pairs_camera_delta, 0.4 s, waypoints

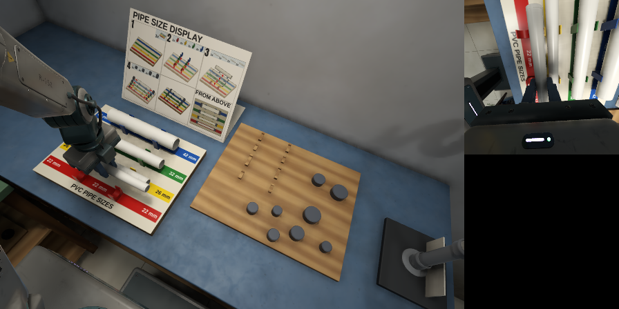R -318 36 635, -9 55 83, 43 -73 53, 21. Base. Camera 1493, 9 -55 -83

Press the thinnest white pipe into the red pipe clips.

position x=-50 y=+24 z=+16 rotation rx=-0.3 ry=+0.0 rz=-0.1 grip=-21 | base forward=+0 left=+0 turn_left=+0.0
